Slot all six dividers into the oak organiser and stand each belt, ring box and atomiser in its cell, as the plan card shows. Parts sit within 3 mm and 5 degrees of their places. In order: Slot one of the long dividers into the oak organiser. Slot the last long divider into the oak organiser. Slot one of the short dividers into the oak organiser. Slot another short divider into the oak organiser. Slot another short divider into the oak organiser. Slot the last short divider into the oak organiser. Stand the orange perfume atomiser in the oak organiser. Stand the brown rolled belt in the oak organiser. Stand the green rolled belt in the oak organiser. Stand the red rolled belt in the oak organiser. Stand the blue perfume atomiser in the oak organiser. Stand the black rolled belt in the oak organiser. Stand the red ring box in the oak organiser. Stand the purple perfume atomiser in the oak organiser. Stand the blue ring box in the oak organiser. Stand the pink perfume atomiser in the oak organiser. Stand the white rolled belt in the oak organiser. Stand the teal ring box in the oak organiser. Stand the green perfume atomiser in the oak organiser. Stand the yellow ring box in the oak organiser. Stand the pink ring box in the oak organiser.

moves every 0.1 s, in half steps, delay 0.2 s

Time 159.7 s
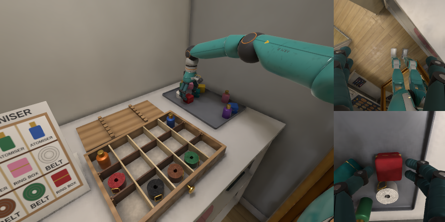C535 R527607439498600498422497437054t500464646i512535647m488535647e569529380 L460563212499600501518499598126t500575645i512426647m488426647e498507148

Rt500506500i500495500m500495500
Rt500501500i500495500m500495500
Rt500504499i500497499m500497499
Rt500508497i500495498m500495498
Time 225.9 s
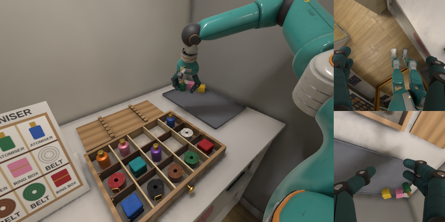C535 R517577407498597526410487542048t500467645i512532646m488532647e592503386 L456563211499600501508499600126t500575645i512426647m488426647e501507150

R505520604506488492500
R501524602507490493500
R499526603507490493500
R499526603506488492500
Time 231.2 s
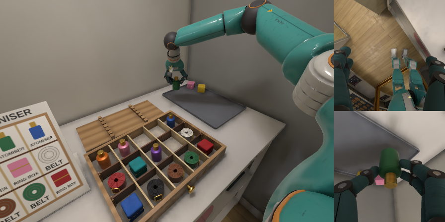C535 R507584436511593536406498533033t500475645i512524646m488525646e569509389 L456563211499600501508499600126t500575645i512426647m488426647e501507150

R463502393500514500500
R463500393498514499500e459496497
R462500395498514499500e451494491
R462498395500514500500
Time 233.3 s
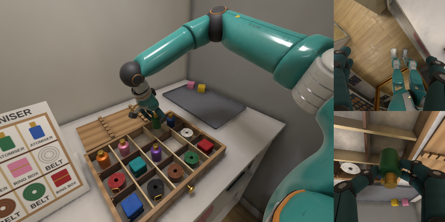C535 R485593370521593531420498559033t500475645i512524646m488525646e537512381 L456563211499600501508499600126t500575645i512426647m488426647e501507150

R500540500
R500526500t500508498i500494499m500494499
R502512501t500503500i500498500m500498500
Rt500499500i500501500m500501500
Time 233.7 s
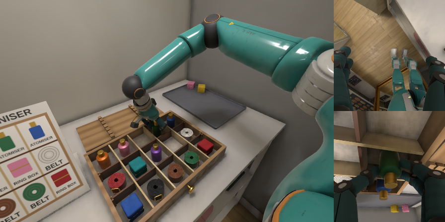C535 R484604370521593531419498559033t500475645i512524646m488525646e534517380 L456563211499600501508499600126t500575645i512426647m488426647e501507150

Rt500498500i500502500m500502500
Rt500497500i500503500m500503500
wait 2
Rt500499500i500501500
Rt500499500i500501500m500501500
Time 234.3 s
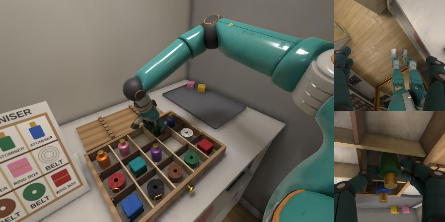C535 R485605370521593531419498559040t500471646i512528647m488528647e534518381 L456563211499600501508499600126t500575645i512426647m488426647e501507150

Rt500499500i500501500
Ri500501500
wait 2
R500478500
R502454504t500496500i500504500m500504500
R509440518499498502500t500493500i500507500m500507500
R519444537499496502500
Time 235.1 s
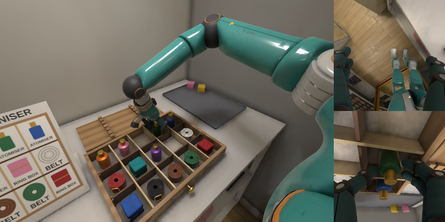C535 R485601370520593531419498559042t500470646i512529647m488529647e535517381 L456563211499600501508499600126t500575645i512426647m488426647e501507150

R525460563499494502500
R530480585497492501500
R531494598497490501500
R528498601499490502500
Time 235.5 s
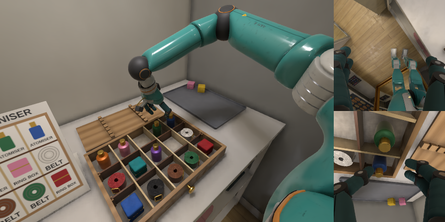C535 R488592378518593531417497556054t500464646i512535647m488535647e544512384 L456563211499600501508499600126t500575645i512426647m488426647e501507150

R528500601499490502500
R528500601499490502500
R534500600498490503500
R537498599498490503500
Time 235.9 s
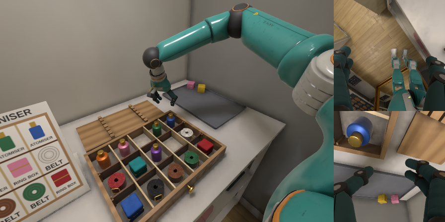C535 R494591399516594531414498550055t500463646i512535647m488536647e556511388 L456563211499600501508499600126t500575645i512426647m488426647e501507150

R543498597499488502500
R550500591499488502500
R556500588498490503500
R563500586498490503500
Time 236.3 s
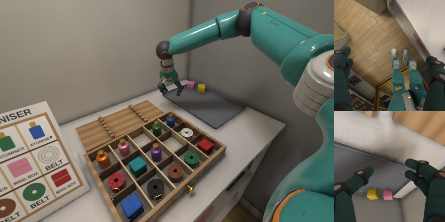C535 R503591423511595530409497542055t500463646i512535647m488536647e565510389 L456563211499600501508499600126t500575645i512426647m488426647e501507150

R570500578499490502500
R575500575497490501500
R580498571496488502500
R582500567498488503500
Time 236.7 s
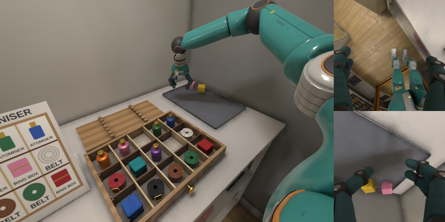C535 R515591439508596528407497537055t500463646i512535647m488536647e573509390 L456563211499600501508499600126t500575645i512426647m488426647e501507150

R585500564499490502500
R583500563497490501500
R580500564497490501500
R577502564497490501500
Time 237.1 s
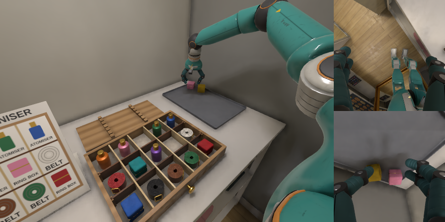C535 R532591454504596527404496529055t500463646i512535647m488536647e580507389 L456563211499600501508499600126t500575645i512426647m488426647e501507150

R564512555497492501500
R543522543499494502500
R523532527
R508536513
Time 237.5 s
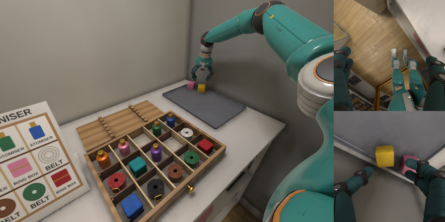C535 R549593468501597524403496522055t500463646i512535647m488536647e579509390 L456563211499600501508499600126t500575645i512426647m488426647e501507150

R502524504
hold
R500500500
hold
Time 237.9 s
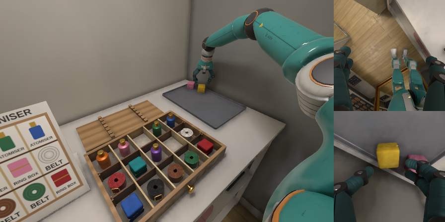C535 R551599470500597524402495521055t500463646i512535647m488536647e575514391 L456563211499600501508499600126t500575645i512426647m488426647e501507150

hold
hold
hold
R498498499
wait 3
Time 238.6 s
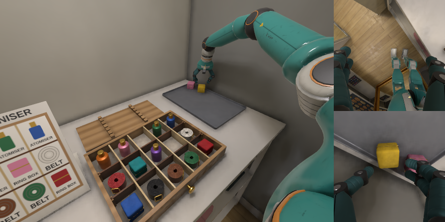C535 R551599470501597524402495521055t500463646i512535647m488536647e575514391 L456563211499600501508499600126t500575645i512426647m488426647e501507150

R500518500500498500500
R500534500
R502542501
R499536502
R500522500
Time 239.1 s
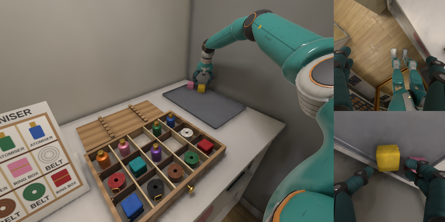C535 R551602470500597524402495520055t500463646i512535647m488536647e574515391 L456563211499600501508499600126t500575645i512426647m488426647e501507150

R500508500
hold
Rt500504500i500496500m500496500
Rt500505500i500495500m500495500
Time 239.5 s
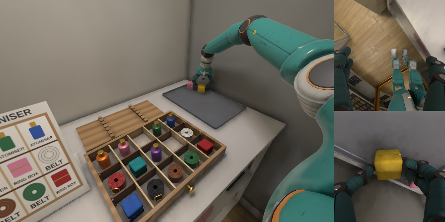C535 R551608470500597524402495520055t500463646i512535647m488536647e572518392 L456563211499600501508499600126t500575645i512426647m488426647e501507150

Rt500505500i500495500m500495500
Rt500505500i500495500m500495500
Rt500505500i500495500m500495500
Rt500501500i500495500m500495500
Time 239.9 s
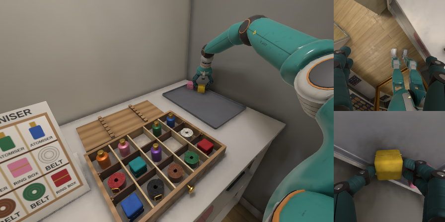C535 R551608470500597524402495520046t500468646i512531647m488531647e572518392 L456563211499600501508499600126t500575645i512426647m488426647e501507150

Rt500503499i500498499m500498499
Rt500508498i500496499m500495499
Rt500513497i500493498m500493498
Ri500492498m500492498
Rt500512497i500491498m500491498
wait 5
R502500501
hold
hold
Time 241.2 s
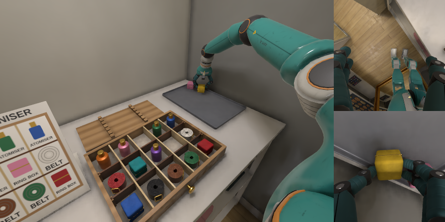C535 R551608470500597524402495520041t500470645i512529646m488529647e572518392 L456563211499600501508499600126t500575645i512426647m488426647e501507150

hold
R499476497
R496448495
R486422486500502500500
R471412471500506500500
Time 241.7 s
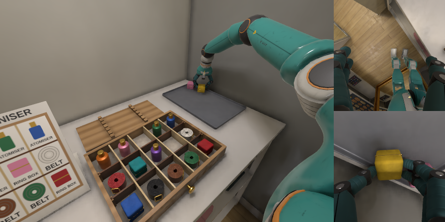C535 R551606470500597524402495520041t500470645i512529646m488529647e572517392 L456563211499600501508499600126t500575645i512426647m488426647e501507150

R452422456499510502500
R434442444500512500500
R419466438500512500500
R411484438500514500500
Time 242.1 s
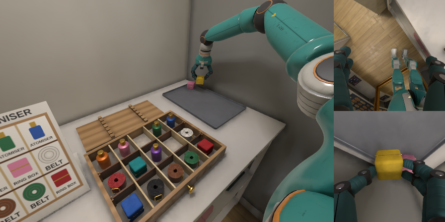C535 R545589465501597524403495524041t500471645i512529646m488529647e581508389 L456563211499600501508499600126t500575645i512426647m488426647e501507150

R410496437498514499500
R406500435498514499500
R409502434500514500500
R412502434500514500500
